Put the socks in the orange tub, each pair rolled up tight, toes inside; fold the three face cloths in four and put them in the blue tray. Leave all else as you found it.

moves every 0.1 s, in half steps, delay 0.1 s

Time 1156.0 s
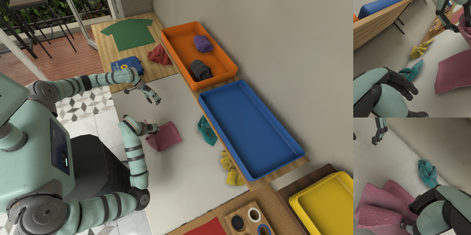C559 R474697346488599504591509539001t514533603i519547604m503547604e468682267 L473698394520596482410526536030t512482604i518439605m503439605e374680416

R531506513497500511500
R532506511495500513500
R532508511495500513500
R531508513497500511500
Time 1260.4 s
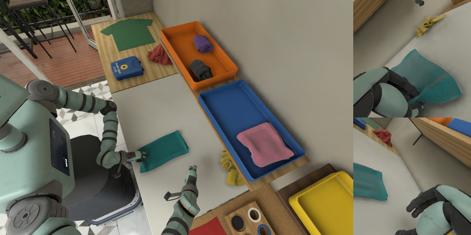C559 R521698292502596527536474590033t512516604i518562605m503562605e481615214 L460725317526597503413525457006t515467603i518449605m504449604e411690379

Li499513495
hold
hold
Lt500484493
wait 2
L503486503
L505474506500498500500
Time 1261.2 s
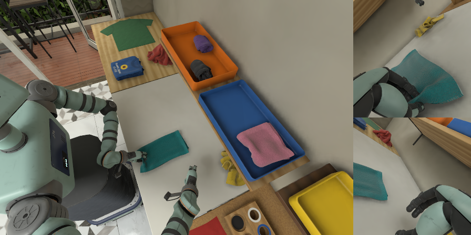C559 R521698292502596527536474590033t512516604i518562605m503562605e481615214 L460725317526597503413524457005t515467603i518450605m504450605e412690379

L507470507
L507468507500498500500m500507497
L507468505
L507468505500498500500e508494500
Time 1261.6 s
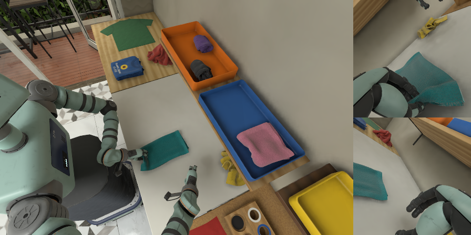C559 R521698292502596527536474590033t512516604i518562605m503562605e481615214 L462720319525597503414524456005t515467603i518450605m504450605e411690379

L510466508499498501500
L512464508497500503500
L514464509497500506500
L512464510497500506500
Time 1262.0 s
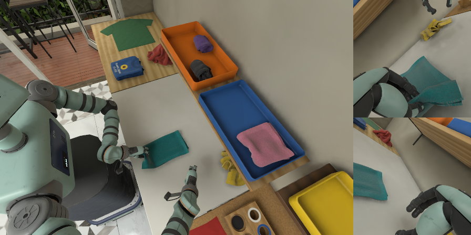C559 R521698292502596527536474590033t512516604i518562605m503562605e481615214 L465713320524597502413522455005t515467603i518450605m503450605e413689379

L512462510497500506500e513490502
L514464509498500504500
L518470511497500506500
L521474514494500508500
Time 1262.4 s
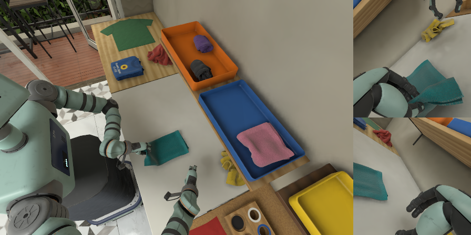C559 R521698292502596527536474590033t512516604i518562605m503562605e481615214 L468705322519598500413517455005t515468603i518450605m503450605e415688379

L522476515494500511500
L522476515494500511500t500483493
L523476514495500510500
L521478514494500508500e518478505
